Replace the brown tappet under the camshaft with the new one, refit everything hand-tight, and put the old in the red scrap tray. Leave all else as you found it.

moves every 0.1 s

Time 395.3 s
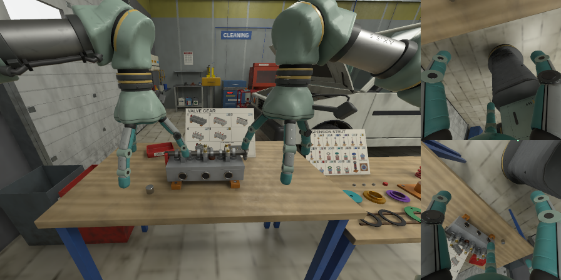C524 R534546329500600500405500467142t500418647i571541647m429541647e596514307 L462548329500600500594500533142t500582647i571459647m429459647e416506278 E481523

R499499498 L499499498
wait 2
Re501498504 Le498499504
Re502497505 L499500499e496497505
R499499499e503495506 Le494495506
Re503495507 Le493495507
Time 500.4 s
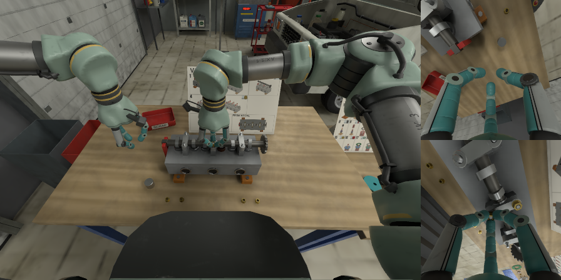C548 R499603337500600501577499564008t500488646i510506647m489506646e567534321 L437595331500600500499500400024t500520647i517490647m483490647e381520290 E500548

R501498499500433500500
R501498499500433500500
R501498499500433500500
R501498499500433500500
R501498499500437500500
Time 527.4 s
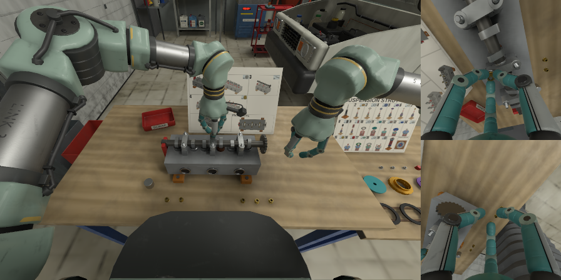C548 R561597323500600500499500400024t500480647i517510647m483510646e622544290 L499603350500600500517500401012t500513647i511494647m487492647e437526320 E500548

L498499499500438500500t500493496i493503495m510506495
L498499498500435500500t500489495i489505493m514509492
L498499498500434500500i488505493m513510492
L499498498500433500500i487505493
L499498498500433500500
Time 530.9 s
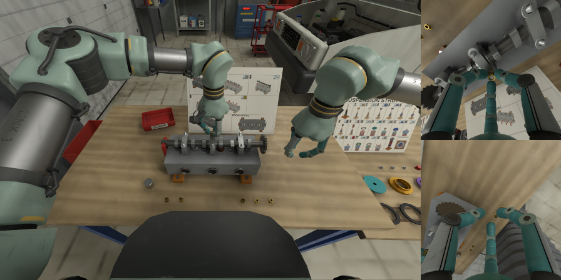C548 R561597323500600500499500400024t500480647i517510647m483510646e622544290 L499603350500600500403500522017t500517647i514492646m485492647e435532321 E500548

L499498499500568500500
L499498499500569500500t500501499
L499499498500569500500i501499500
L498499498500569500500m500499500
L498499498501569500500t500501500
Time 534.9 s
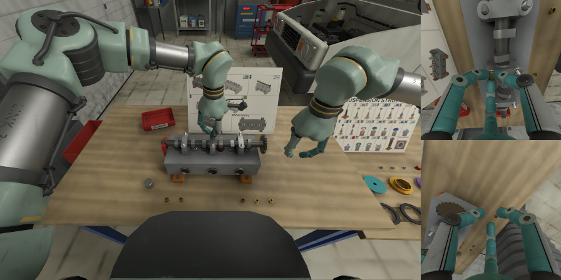C548 R561597323500600500499500400024t500480647i517510647m483510646e622544290 L498604350500600500550500413009t500513646i511494646m490493647e437527320 E500548

L499498499501433500500t500488495i489506494m513509493
L499498499501433500500t500489495
L499498499500433499500m512509492
L499498499500433499500
R499499499 L499498499500433499500
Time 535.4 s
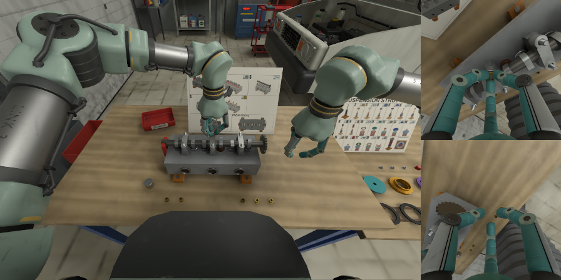C548 R561597323500600500499500400024t500480647i517510647m483510646e622544290 L499604350500600500600500496008t500512646i510494646m490494647e436528320 E500548

L499498499500432500500
L499498499500432500500
L499498499500433500500
L499498499500433500500
L499498499500433500500
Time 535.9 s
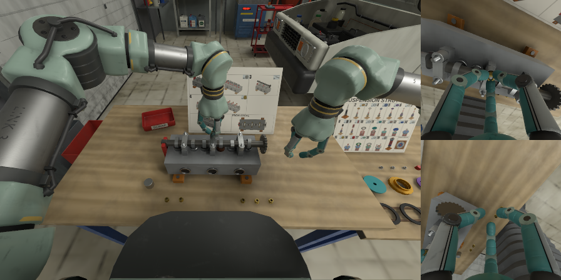C548 R561597323500600500499500400024t500480647i517510647m483510646e622544290 L499603350500600500557500582008t500512646i511494646m490494647e436529320 E500548

L499498499500433500500
L499498499500433500500
L499498499500433500500
L499498499500433500500
L499498499500433500500
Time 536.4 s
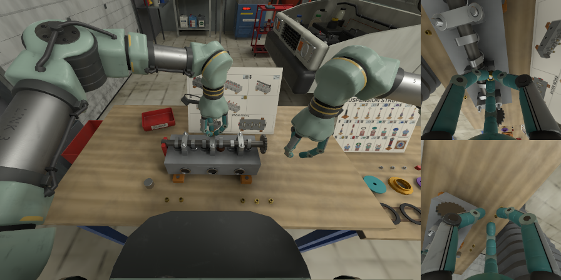C548 R561597323500600500499500400024t500480647i517510647m483510646e622544290 L499603350500600500461500592008t500512646i511494646m490493647e435530321 E500548

L499498499500433500500
L499498499500432500500i489507493m512510492
L499498499500432500500
L499498499500433500500e502503501
L499498499500433500500
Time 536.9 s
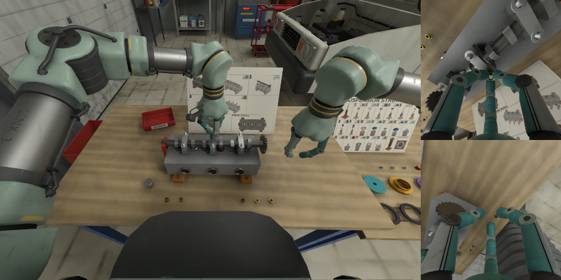C548 R561597323500600500499500400024t500480647i517510647m483510646e622544290 L499603350500600500401500516008t500512646i511494646m490494647e435532321 E500548

L499498499500437500500
L499498499500455500500
hold
hold
Lt500490495i488506493m511510492
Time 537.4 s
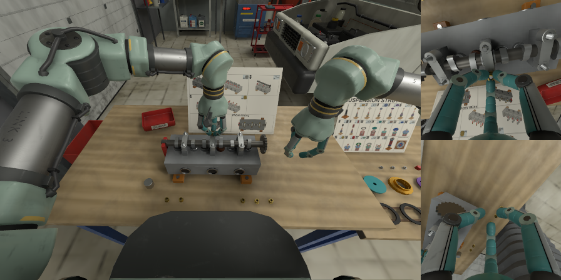C548 R561597323500600500499500400024t500480647i517510647m483510646e622544290 L499603350500600500406500467008t500512647i511494646m490494647e435533321 E500548

hold
Lt500493497i491504496m508508495
L499498499500502500500t500497499i497502499m503502499
L498498499500507500500t500501500i501500500m500499500
L498499499500515500500t500502500i502499500m498499500
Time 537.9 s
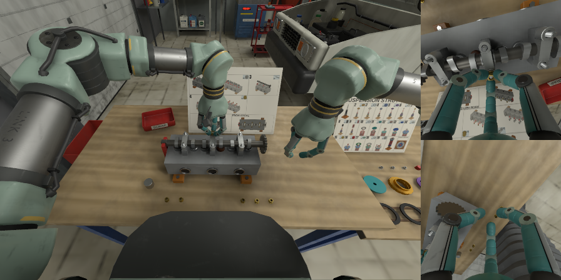C548 R561597323500600500499500400024t500480647i517510647m483510646e622544290 L499603350500600500404500472011t500514647i512493647m489493647e435533321 E500548

L499499499500526500500t500503499i503499499m497498499
L499499499500542500500t500504499i503498499m496498499
L499498498501556500500t500503500i503499500m497498500
L499498498501565500500t500502500i502499500m497498500
L499499498500568500500
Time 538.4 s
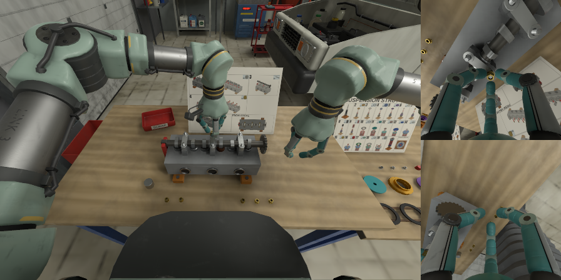C548 R561597323500600500499500400024t500480647i517510647m483510646e622544290 L498603350500600501409500542019t500518646i515491646m485491646e435531321 E500548

L499499499500569500500i501499500
L499499499500569500500
L499499499500569500500
L499499498500569500500
L499499499500569500500
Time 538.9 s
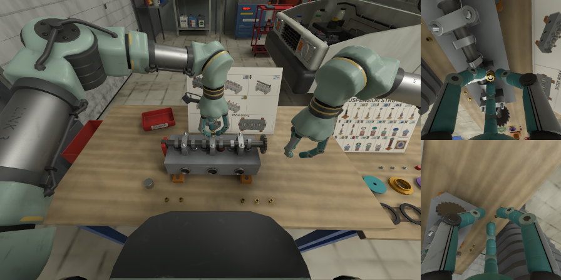C548 R561597323500600500499500400024t500480647i517510647m483510646e622544290 L499603350500600500480500598021t500518646i516491646m484490646e436529320 E500548

L499498499500569500500
L499498499500569500500
L499499498500570500500
L498499498500570500500
L498499498500570500500
